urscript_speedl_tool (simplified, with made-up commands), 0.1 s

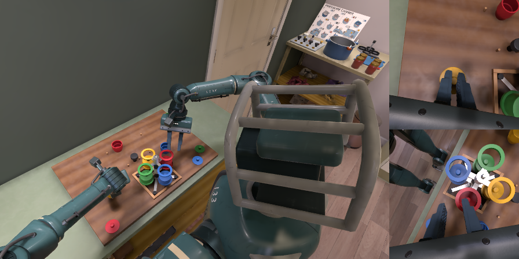R -16 669 567, -4 94 -35, -100 -1 9, 28. L -239 758 435, -29 86 41, 82 0 58, 10. Base. Camera 849, 7 71 70, 100 -9 0

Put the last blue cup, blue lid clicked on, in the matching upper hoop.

right: speedl(in_tool([-0.104, -0.090, 0.065, -0.25, 0.00, 0.63]), a=5)
right: rq_move(190)
left: speedl(in_tool([0.104, 0.103, -0.126, 0.00, 0.00, 0.00]), a=5)
left: rq_move(255)
set_base([0.000, 0.000, 0.00])
